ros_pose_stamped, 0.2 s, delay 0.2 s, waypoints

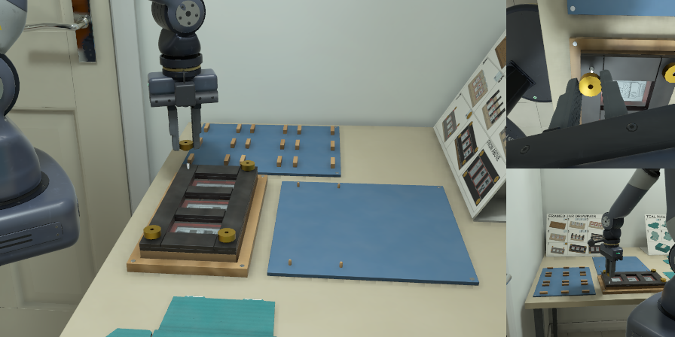R 378 -4 81, -1 0 -100, 95 -32 0, 24. Base. Camera -37 -962 480, 46 80 -40, 86 -50 -2
pose: {position: {x: 0.3784, y: -0.0040, z: 0.0810}, orientation: {x: -0.812, y: -0.583, z: 0.003, w: 0.001}}
gripper: {position: 0.0238}
base: {forward: 0.0000, left: 0.0000, turn_left: 0.000}

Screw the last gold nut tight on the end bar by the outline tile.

pose: {position: {x: 0.3782, y: -0.0047, z: 0.0530}, orientation: {x: -0.817, y: -0.577, z: 0.003, w: 0.004}}
gripper: {position: 0.0217}
base: {forward: 0.0009, left: 0.0002, turn_left: 0.000}
